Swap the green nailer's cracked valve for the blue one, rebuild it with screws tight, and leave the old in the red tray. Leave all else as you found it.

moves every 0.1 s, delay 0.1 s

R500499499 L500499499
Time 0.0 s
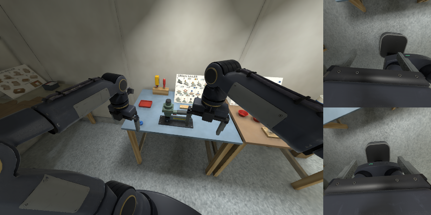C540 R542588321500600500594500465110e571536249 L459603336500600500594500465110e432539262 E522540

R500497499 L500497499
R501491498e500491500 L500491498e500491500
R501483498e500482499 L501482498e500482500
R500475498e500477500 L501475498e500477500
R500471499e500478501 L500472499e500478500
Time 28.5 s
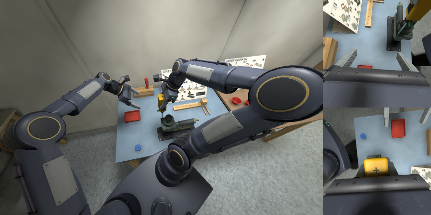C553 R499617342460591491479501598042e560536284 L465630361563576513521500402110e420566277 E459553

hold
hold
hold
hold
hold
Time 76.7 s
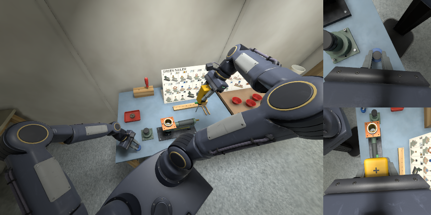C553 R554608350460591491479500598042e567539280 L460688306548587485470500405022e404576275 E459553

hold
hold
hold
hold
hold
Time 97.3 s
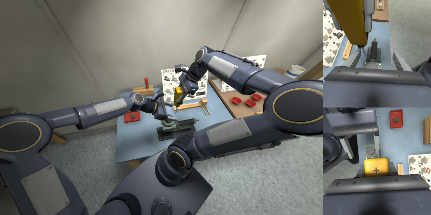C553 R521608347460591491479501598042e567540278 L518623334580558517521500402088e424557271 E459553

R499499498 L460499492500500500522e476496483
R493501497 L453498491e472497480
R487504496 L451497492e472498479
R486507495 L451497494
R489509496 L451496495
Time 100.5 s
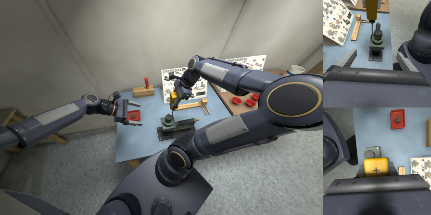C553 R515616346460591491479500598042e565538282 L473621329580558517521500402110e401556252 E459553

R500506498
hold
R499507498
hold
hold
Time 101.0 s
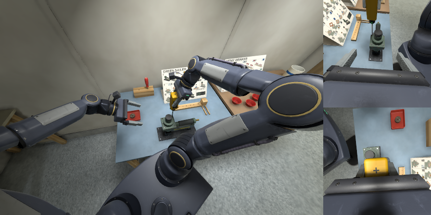C553 R515616346460591491479500598042e565538282 L473621329580558517521500402110e401556252 E459553

hold
hold
hold
R500507498
hold
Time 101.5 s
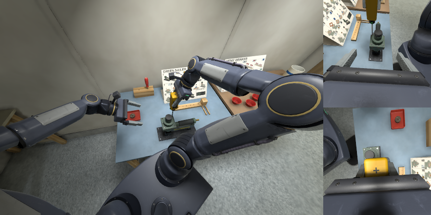C553 R515617346460591491479500598042e565538282 L473621329580558517521500402110e401556252 E459553

hold
hold
hold
hold
R499506499
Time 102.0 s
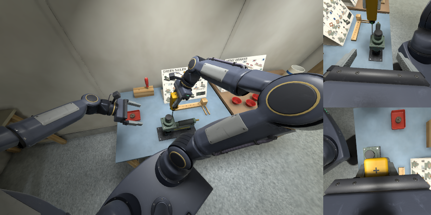C553 R515617346460591490477500597042e565538282 L473621329580558517521500402110e401556252 E459553

hold
hold
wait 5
R499503498500499501500
R499500498500496501500
R499497498500495500500
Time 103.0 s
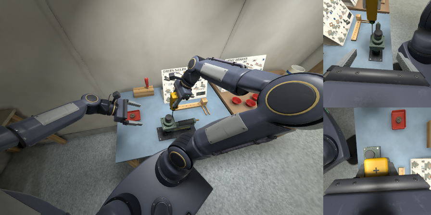C553 R515617346460591490476500597042e565538282 L473621329580558517521500402110e401556252 E459553

R499493498
R500487497500498501500
R503485496
R509488491500501500500
R514493484500504500500
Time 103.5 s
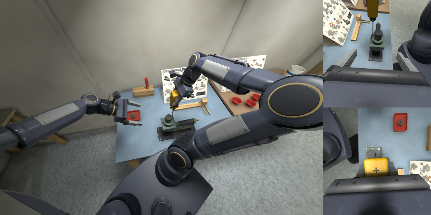C553 R517612344460591488472500596042e567539280 L473621329580558517521500402110e401555251 E459553

R513497473500505500500
R508499467500505500500
R500501468
R494503474500501500500
R494506485
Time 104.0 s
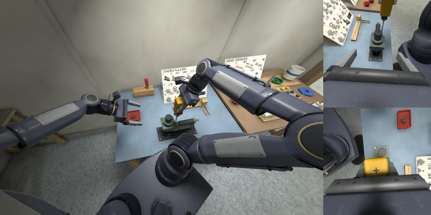C553 R519612330459591491479500598042e574546265 L473621329580558517521500402110e401556252 E459553

R498507493
hold
R500500499
hold
hold
R500500498
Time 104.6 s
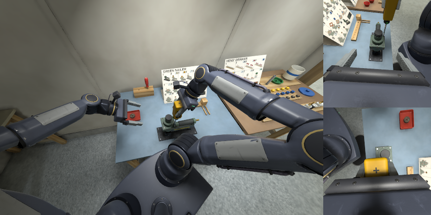C553 R519615329459591491478500598042e575546264 L473621329580558517521500402110e401556252 E459553

R501501498
R501503499
R501504499
R500504498
R500506498
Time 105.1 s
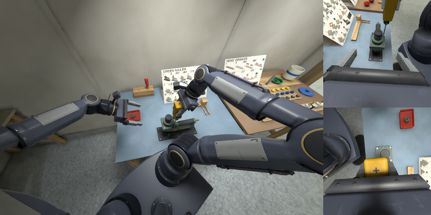C553 R519616329459591491479500598042e574546265 L473621329580558517521500402110e401556252 E459553

hold
R499507498
hold
hold
R500507499
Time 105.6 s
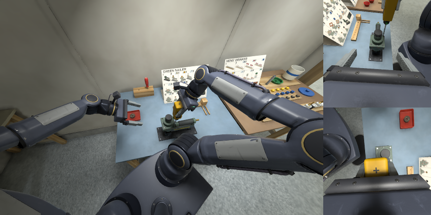C553 R519616329459591491479500598042e574546265 L473621329580558517521500402110e401556252 E459553

hold
hold
R499507498
R499507498
hold
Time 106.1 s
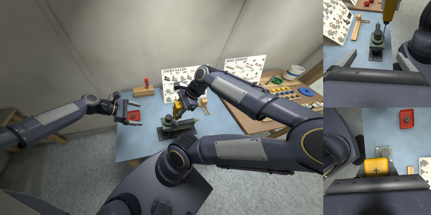C553 R519616329459591491479500598042e574546265 L473621329580558517521500402110e401556252 E459553

hold
R500507498
hold
R499508498
hold
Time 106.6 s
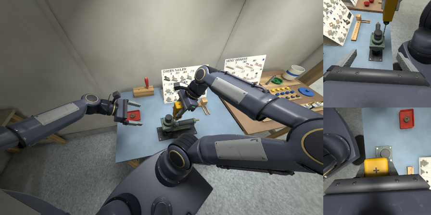C553 R519616329459591491479500598042e575546265 L473621329580558517521500402110e401556252 E459553

hold
hold
hold
hold
hold
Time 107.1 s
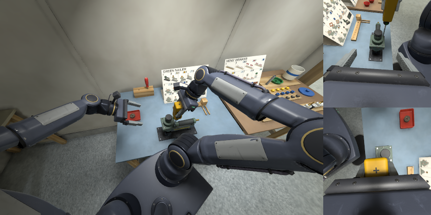C553 R519616329459591491479500598042e574546265 L473621329580558517521500402110e401556252 E459553

hold
R500507499
hold
hold
R499506498
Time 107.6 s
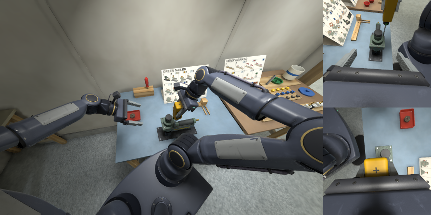C553 R519617329459591490478500598042e574546265 L473621329580558517521500402110e401556252 E459553

hold
hold
hold
hold
hold
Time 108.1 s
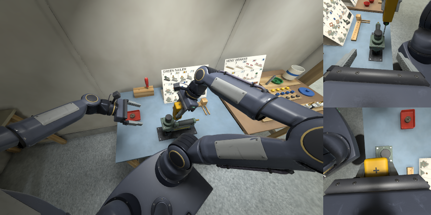C553 R519617329459591490476500597042e575546265 L473621329580558517521500402110e401556252 E459553

hold
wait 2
R500503499500500500500
R500501498500497500500
R499497498500496500500
R499493498500496500500
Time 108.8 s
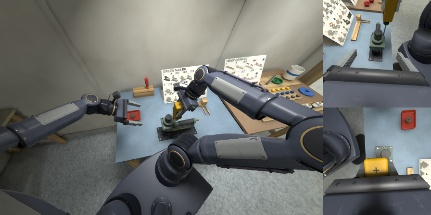C553 R519617329460591489474500597042e575546265 L473621329580558517521500402110e401556252 E459553

R499488498
R498485496
R493488491500502500500
R485493485500504500500
R475497485500505500500
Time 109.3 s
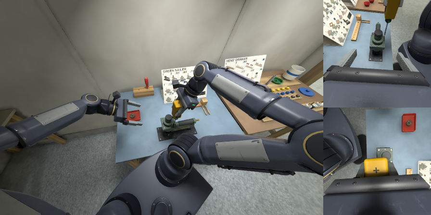C553 R517612327460591489473500596042e575547265 L473621329580558517521500402110e401555251 E459553

R469499490500505500500
R470502499
R475503505
R485505505
R494506502
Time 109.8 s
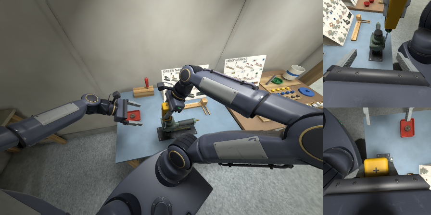C553 R503613325460591491479501598042e573545268 L473621329580558517521500402110e401556252 E459553

R500504499
hold
R500499499
hold
hold
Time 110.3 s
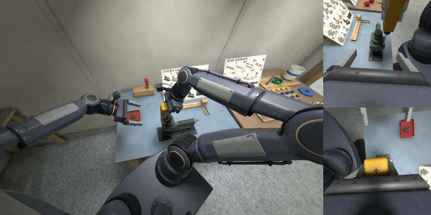C553 R502615325460591491479500598042e572544270 L473621329580558517521500402110e401556252 E459553

R501500498
R501501498
R500503499
R500503499
R500505499
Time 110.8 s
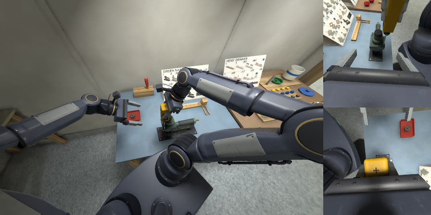C553 R502615326460591491479501598042e572543270 L473621329580558517521500402110e401556252 E459553

R500506498
R500507498
hold
hold
hold
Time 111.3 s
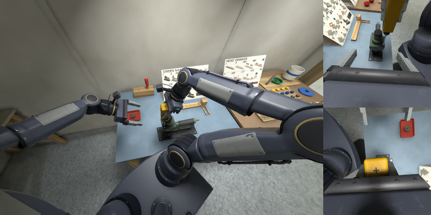C553 R502616326459591491479500598042e572543271 L473621329580558517521500402110e401556252 E459553

R499507499
hold
R500507499
R500507498
R500507498
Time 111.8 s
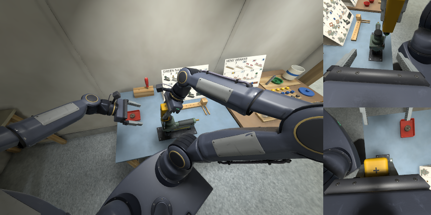C553 R502616326459591490479501598042e572543271 L473621329580558517521500402110e401556252 E459553

hold
R500508499
hold
hold
hold
